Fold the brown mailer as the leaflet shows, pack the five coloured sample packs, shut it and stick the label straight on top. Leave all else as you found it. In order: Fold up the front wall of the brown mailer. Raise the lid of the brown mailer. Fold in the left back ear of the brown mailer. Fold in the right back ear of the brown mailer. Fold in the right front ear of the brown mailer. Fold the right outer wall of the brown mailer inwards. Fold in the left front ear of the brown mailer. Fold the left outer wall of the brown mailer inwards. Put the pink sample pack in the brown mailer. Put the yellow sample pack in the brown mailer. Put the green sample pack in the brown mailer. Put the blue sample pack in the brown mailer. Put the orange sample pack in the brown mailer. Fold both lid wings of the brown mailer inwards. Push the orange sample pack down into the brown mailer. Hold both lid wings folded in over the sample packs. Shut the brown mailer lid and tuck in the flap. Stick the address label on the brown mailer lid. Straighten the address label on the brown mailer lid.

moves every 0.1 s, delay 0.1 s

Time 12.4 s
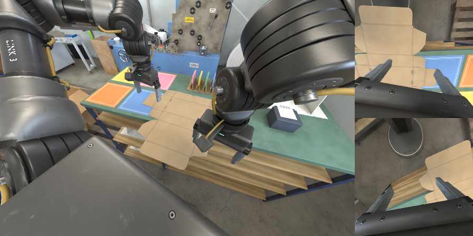C549 R529584290500600500416500554110e587502274 L468588361500600500416500554110e411506342 E533548

hold
R507496500501508499500e503490492 L505495498501508500500
R517491500502521499500e506475479 L512489496501521500500
R525485500502532498500e511470473 L518483493502532500500
R529483499503536498500e514478476 L521481491502536501500
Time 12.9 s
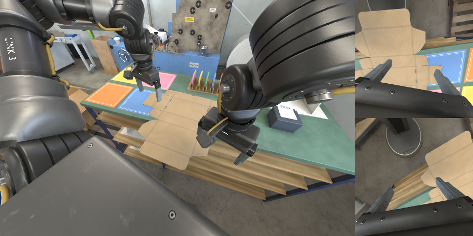C549 R533582290501600502426500567110e588498270 L471586360500600501426500567110e413505341 E533548

R529483500503536498500e513481477 L522480491503537501500
R529484501503537498500e511480475 L521481493502537501500
R528484501502536498500 L520481494502536500500
R527484500502536498500e510487480 L519482493502536500500
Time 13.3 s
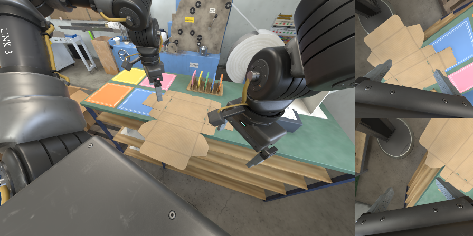C549 R543576291505600504465498594110e593490261 L478578357500600504466496594110e418498340 E533548

R528483500503536498500e506484478 L520481493502537500500
R528483501503536497500e504484478 L521481493502537501500
R528484501503536497500e505488481 L521482493502536501500
R528485501502536498500e503488481 L521483492502536500500
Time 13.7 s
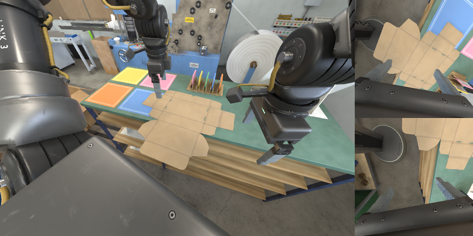C549 R554569291510599504512495599110e596484253 L486571355502600506514494599110e424493337 E533548

R529487500503536498500e503487480 L521485492502536500500
R528488501504536498500e504490482 L521486493503536501500
R528490500505536498500e506493485 L520488493504536502500
R528491500507535498500e504491483 L520490493504536503500
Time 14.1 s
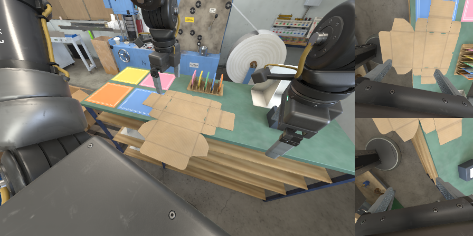C549 R565564292513599502557490582110e598480246 L494565352504600508558491581110e429488335 E533548

R528492500507535498500e504492483 L520492493503536503500
R528493501508535498500e506496486 L520492493504536503500
R528494501507535498500e507498489 L519493493504536503500
R528495501508535498500e502494487 L520493493504536503500
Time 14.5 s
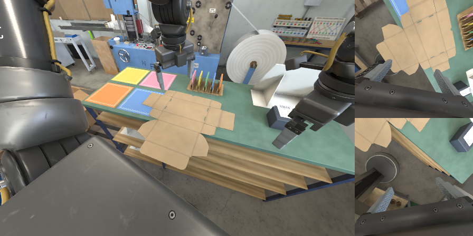C549 R575562292517598505587483546110e600478240 L502562349505599511589491545110e436484332 E533548

R528495500508536498500e501494488 L520494492504536503500
R528494500508536498500e503497490 L520494492504536503500
R528494500508536498500e506501494 L520493492504537503500e514499501
R528495501507535498500e501497493 L520494493504536503500
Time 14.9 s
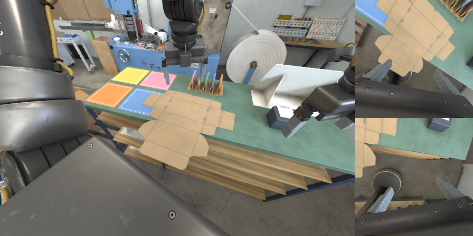C549 R586560292521598505598479500110e602476236 L509560346506599514600494499110e442480330 E533548

R529495501507535498500e497495493 L521494494503536503500
R528494501507535498500e498497494 L520494494504536503500
R521495500506528498500e501500497 L515495494503528502500
L508497496502515501500
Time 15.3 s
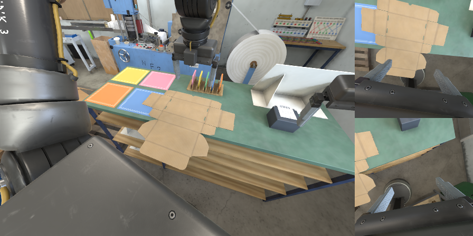C549 R596558292526597504586479454110e602475233 L517558344509599515588499453110e448479329 E533548

R504499500
R500500501500500500500
hold
hold
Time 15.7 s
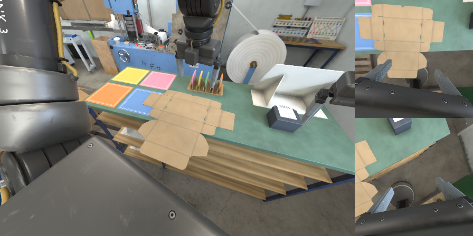C549 R598557292526596503582479447110e602475233 L518557343509598515584500446110e449479328 E533548

R500500499
B500500498
B500500491
B500500481
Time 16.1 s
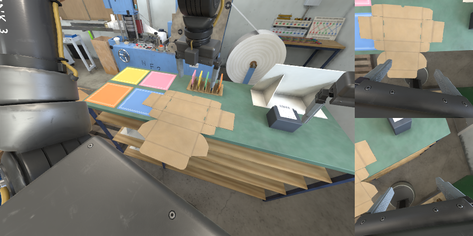C549 R598557292526596503582479447110e602475233 L518557343509598515585500447110e448479328 E533548

B500500471
L502499499 B500500463
R502500498 L503499499500501500500 B500500454
B500500446
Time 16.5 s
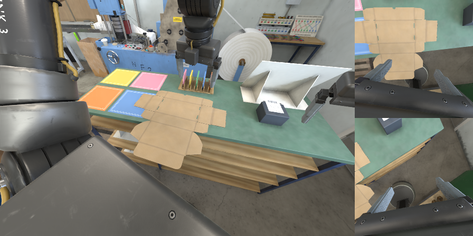C549 R598557292526596503582479447110e602475234 L518557343509598515585500447110e447479327 E533548

L501500499 B500500439
R500500499 B500500432
B500500426
B500500422
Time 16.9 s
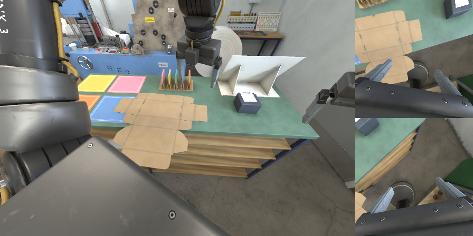C549 R598557292526596503582479447110e602475235 L518557343510598515584500446110e446479327 E533548

R501500499 B500500418
B500500416
B500500412
B500500412
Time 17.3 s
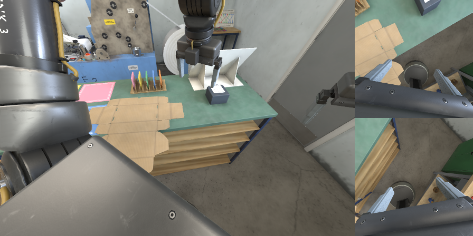C549 R599557292526596503582479447110e602475236 L518557343510598515584500446110e446479327 E533548

L501500499 B500500413
B500500415
B500500417
B500500421
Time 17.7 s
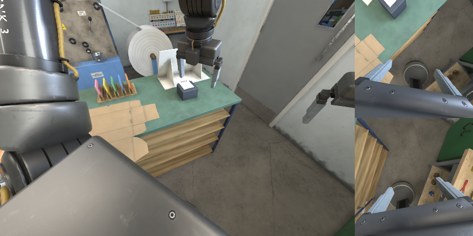C549 R599557292526596503583479447110e602475235 L519557343509598515584500446110e446479327 E533548

B500500425
B500500431
L499499500 B500500438
B500500445
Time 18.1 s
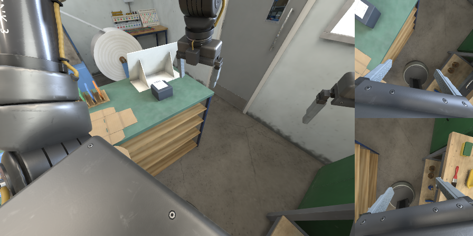C549 R599557292526596504583480447110e602475235 L519557343509598515584500446110e447479327 E533548

L498500501 B500500453
B500500461
R498500501 B500500470
L499500500 B500500479
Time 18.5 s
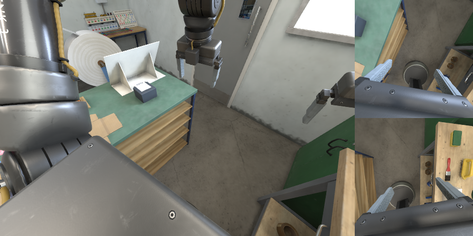C549 R599557292526596504583480447110e602475234 L518557343509598515584500446110e448479328 E533548

B500500490
R499499501 L498500500 B501500497
B505500500
B511500501
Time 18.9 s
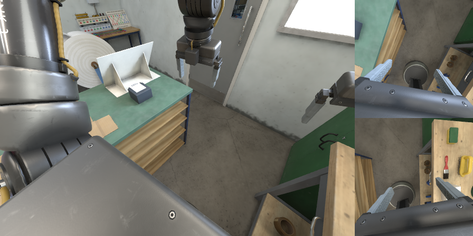C549 R598557292526596504583479447110e602475233 L518557343509598515584500446110e449479328 E533548

B518500501
B523500501
B529500500
B534500500
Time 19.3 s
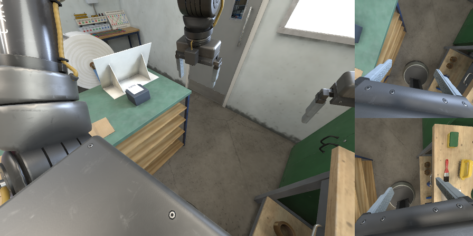C549 R598557292526596504582479447110e602475232 L518557343510598515584500446110e448479327 E533548

B540500500
B544500500
B549500500
R501501501 B554500500
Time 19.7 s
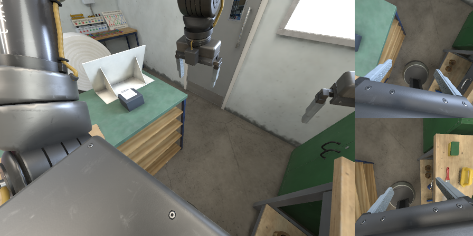C549 R598557292526596504582479447110e601475231 L518557343510598515584500446110e448479327 E533548

B558500500
B561500500
B565500501
B568500501
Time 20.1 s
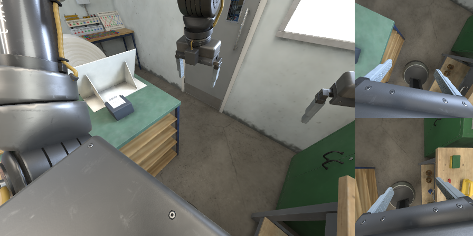C549 R598557292526596503582479447110e601475230 L518557343510598515584500446110e447479326 E533548

B572500500
B573500500
B576500500
B578500500
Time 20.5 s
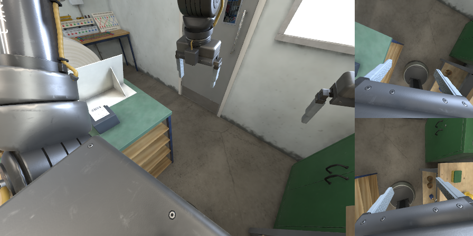C549 R598557292526596503582479447110e600475230 L518557343510598515584500446110e447479325 E533548

B579500500
B579500500
B579500500
B579500500
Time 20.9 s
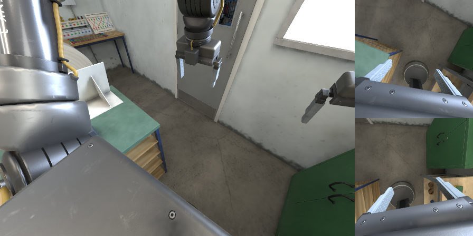C549 R598557292526596503582479447110e600475229 L518557343510598515584500446110e446479325 E533548

B579500501
B578500501
B575500500
B573500500
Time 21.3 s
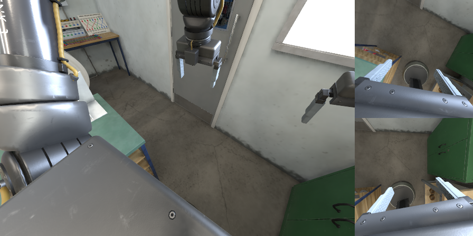C549 R598557292526596503583479447110e600475229 L518557343509598515584500446110e446479325 E533548

B572500500
B568500500
B564500500
B562500500
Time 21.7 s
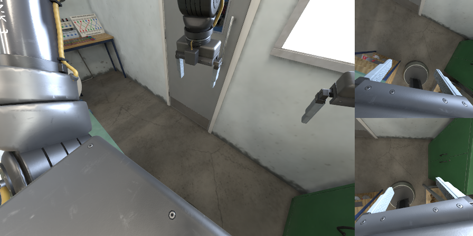C549 R598557292526596503583479447110e600475230 L518557343509598515584500446110e447479325 E533548

B558500500
B555500500
B549500500
B544500500
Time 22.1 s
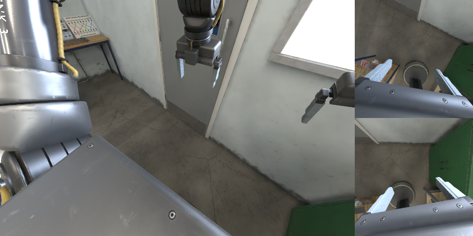C549 R598557292526596503583479447110e601475230 L518557343509598515584500446110e447479326 E533548

B539500500
B534500501
B529500500
B523500500
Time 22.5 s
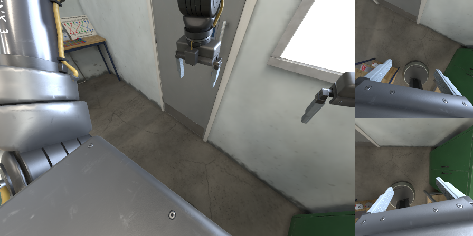C549 R598557292526596503583479447110e601475231 L518557343509598515584500446110e448479327 E533548

L499499499 B517500500
B511500500
hold
B503500503
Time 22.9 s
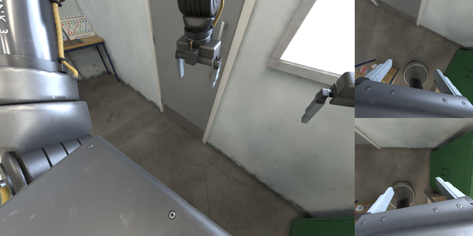C549 R598557292526596503583479447110e602475232 L518557343509598514584500446110e448479328 E533548

B506500509
B511500517
B516501525
R500501504 L500502503500499500500 B521501534
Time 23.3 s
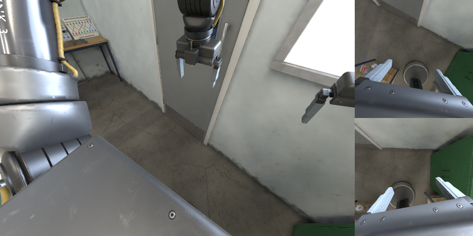C549 R598557292526596504582480447110e602475232 L518557343510598515584500446110e449479329 E533548

L499501502 B527501541
B531501547
B535502554
B539502561
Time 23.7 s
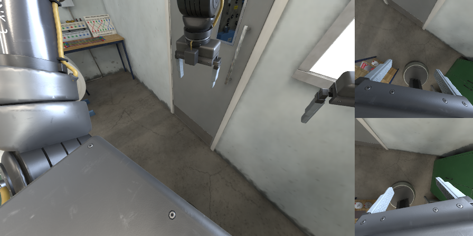C549 R598557293526596504582479447110e602475230 L518557343510598515585500447110e450479328 E533548

B543503565
B546503570
R499500502 L499500501 B550504576
B552504578
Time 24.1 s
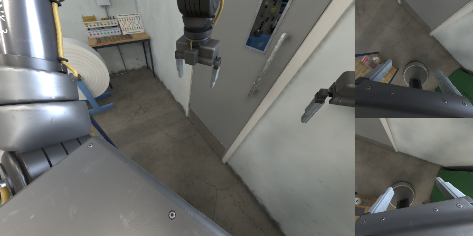C549 R598557293526596504583480447110e601475228 L518557343509598515585500447110e450479328 E533548

B554504582
B555504584
B556505587
L498500500 B557505588
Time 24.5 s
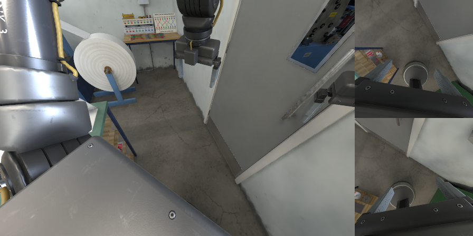C549 R598557293526596503583479447110e601475228 L518557343509598515585500447110e450479327 E533548

B558505588
B557505586
B556505586
B556505585
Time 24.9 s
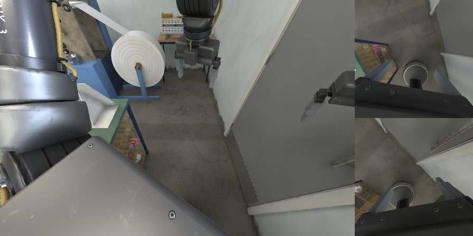C549 R598557293526596503583479447110e600475227 L517557343509598515585500447110e450479327 E533548

B553505580
B551504577
B549504573
B546504569
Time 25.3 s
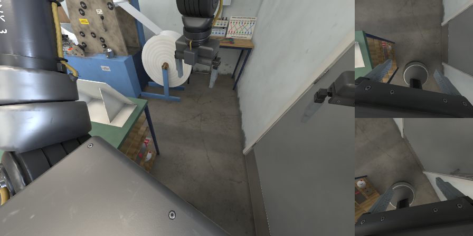C549 R598557293526596503582479447110e601475228 L517557343510598515585500447110e449479327 E533548

B542503564
L499499499 B538503557
B534502551
L500499498 B529502544
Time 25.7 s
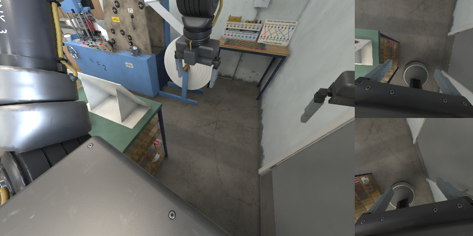C549 R598557293526596503583479447110e601475229 L517557343509598515585500447110e449479327 E533548

B525502536
R500500498 B520502529
B515501522
L501499499 B510501514
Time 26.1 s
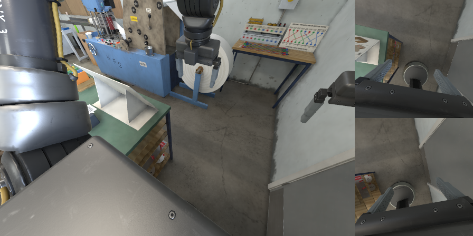C549 R598557293526596503582479447110e602475231 L518557343510598515585500447110e449479328 E533548

R501499497
B504501503
B508501502
B517501502
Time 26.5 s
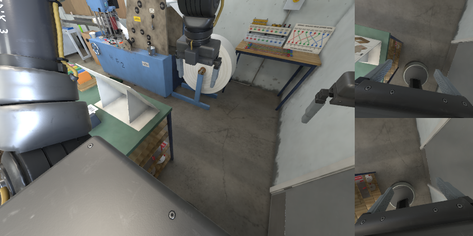C549 R598557292526596504582479447110e602475233 L518557343510598515585500447110e449479329 E533548

B525501499
B533501495
B539500491
B546500490
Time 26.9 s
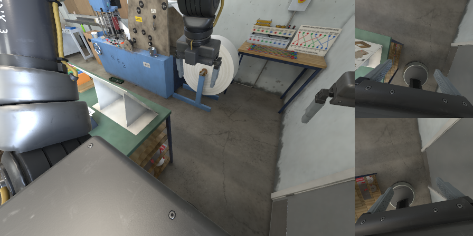C549 R598557292526596503582479447110e602475231 L518557343510598515585500447110e448479326 E533548

B553499491
B558499493
B563499493
R500501502 B568499495
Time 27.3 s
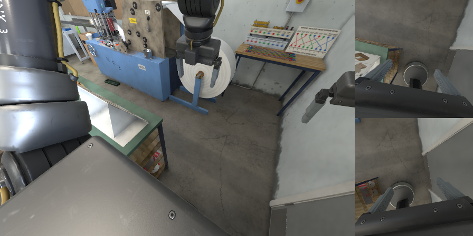C549 R598557292526596504582479447110e601475231 L518557343510598515585500447110e447479326 E533548

B571499495
B573498496
B576498496
B576498498
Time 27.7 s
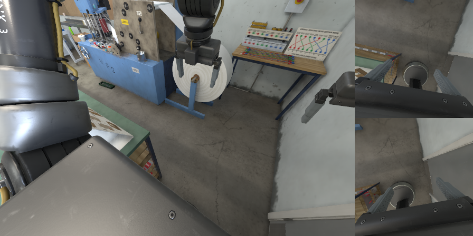C549 R598557292526596503582479447110e600475230 L518557343510598515585500447110e446479325 E533548

B577499500
B575499501
B574499501
B573499501
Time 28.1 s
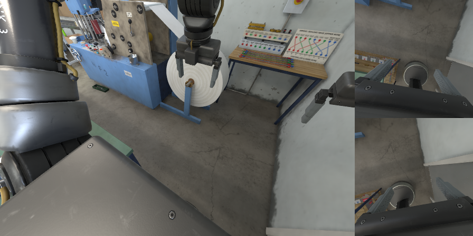C549 R598557292526596503583479447110e600475229 L518557343509598515585500447110e446479325 E533548

B569499502
B564499502
B559499502
B554499502
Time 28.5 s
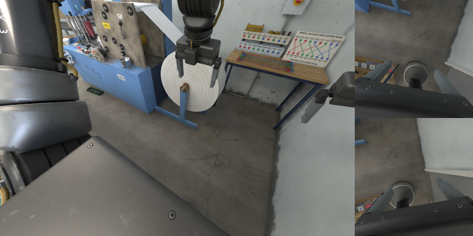C549 R598557292526596503583479447110e600475230 L518557343509598515585500447110e446479325 E533548

B548499503
B541499503
B534500503
B527500502
